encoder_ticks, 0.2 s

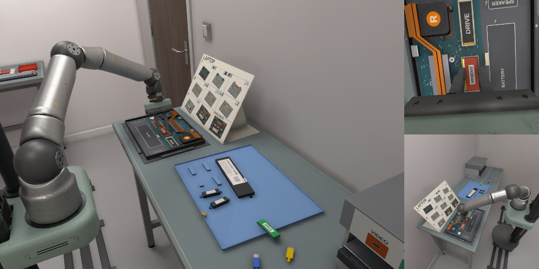R joints -70 56 -44 82 22 66 116, 481 347 35, 1 -32 -95, -100 -1 0, 24. Torso joints 516. Base. Camera 166 -793 648, 35 80 -49, 90 -43 -5
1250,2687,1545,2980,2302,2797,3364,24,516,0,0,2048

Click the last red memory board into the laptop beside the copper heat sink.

1253,2686,1547,2978,2303,2802,3361,39,516,0,0,2048
